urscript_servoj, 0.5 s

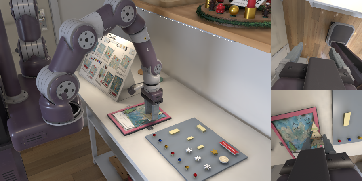R joints -10 34 27 96 0 23 10, 441 -125 833, 0 0 -100, 0 -100 0, 42. L joints 79 8 30 124 0 18 -80, 110 448 901, 0 -1 -100, 0 -100 1, 94. Torso joints 689. Base. Camera -91 -960 1495, 42 77 -48, 87 -49 -3
servoj([-0.1664, 0.5939, 0.4640, 1.6700, -0.0069, 0.4102, 0.1698]) # right
rq_move(141) # right
servoj([1.3841, 0.1447, 0.5221, 2.1625, 0.0039, 0.3201, -1.3878]) # left
rq_move(0) # left
set_torso([0.689])
set_base([0.000, 0.000, 0.0000])

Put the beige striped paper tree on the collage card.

servoj([-0.3594, 0.6029, 0.4860, 1.6785, 0.0201, 0.3719, 0.3370]) # right
rq_move(168) # right
servoj([1.3846, 0.1435, 0.5221, 2.1638, 0.0065, 0.3202, -1.3906]) # left
set_base([0.000, 0.000, 0.0001])
